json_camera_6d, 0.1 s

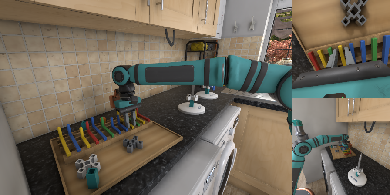R -72 122 636, 9 97 24, -77 21 -60, 22. Base. Camera 363, -2 -95 -31
{"arm": {"position": [-0.072, 0.122, 0.636], "rotation": [0.636, 0.129, -0.761, -0.767, 0.215, -0.605], "gripper": 0.022}, "base": [0.000, 0.000, 0.000]}

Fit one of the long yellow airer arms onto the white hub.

{"arm": {"position": [-0.072, 0.124, 0.637], "rotation": [0.636, 0.131, -0.761, -0.767, 0.215, -0.604], "gripper": 0.022}, "base": [0.000, 0.000, 0.000]}
